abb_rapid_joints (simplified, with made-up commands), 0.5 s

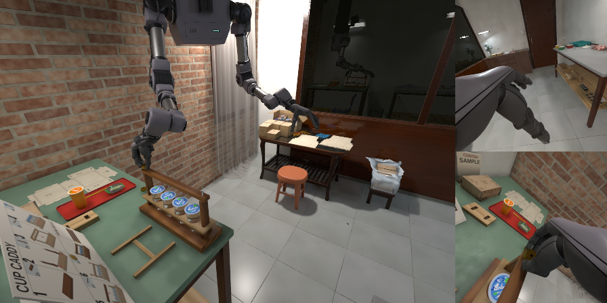R joints 21 7 53 -15 -106 145, 391 -417 1011, -2 -2 -100, -86 -51 3, 24, tips 16 27 124, 22 65 125, 5 68 126, -12 43 56, -28 40 50. L joints -14 10 88 -22 -22 69, 458 353 1050, 44 -22 -87, -75 -62 -23, 96, tips 15 12 123, 26 -105 124, 5 -106 125, -16 -106 122, -40 -102 103. Torso joints 783. Base. Camera 1192 -435 1380, -82 40 -40, 45 89 -3
T_ROB_R: MoveAbsJ [20.5,6.9,52.8,-15.0,-105.6,145.5], v10, fine, tool0;
T_ROB_R: g_MoveTo 23.9;
T_ROB_R: Set_thumb [15.7,27.4,124.3];
T_ROB_R: Set_index [22.1,65.0,125.0];
T_ROB_R: Set_middle [5.0,67.6,125.7];
T_ROB_R: Set_ring [-11.8,43.0,55.7];
T_ROB_R: Set_little [-27.8,40.4,50.4];
T_ROB_L: MoveAbsJ [-14.0,9.9,88.3,-21.7,-21.9,69.3], v10, fine, tool0;
T_ROB_L: g_MoveTo 96.0;
T_ROB_L: Set_thumb [15.0,12.0,123.1];
T_ROB_L: Set_index [25.9,-105.4,124.4];
T_ROB_L: Set_middle [5.0,-106.2,125.3];
T_ROB_L: Set_ring [-16.1,-106.4,121.7];
T_ROB_L: Set_little [-39.7,-102.0,103.2];
Set_torso [783.4];
Set_base [0.0,0.0,0.0];

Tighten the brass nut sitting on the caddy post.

T_ROB_R: MoveAbsJ [2.2,4.3,74.9,-33.9,-81.6,98.5], v200, fine, tool0;
T_ROB_R: g_MoveTo 32.7;
T_ROB_R: Set_thumb [14.8,23.2,124.4];
T_ROB_R: Set_index [22.1,68.6,125.0];
T_ROB_R: Set_middle [5.0,72.0,125.9];
T_ROB_R: Set_ring [-11.6,42.6,55.7];
T_ROB_R: Set_little [-27.6,40.5,50.3];
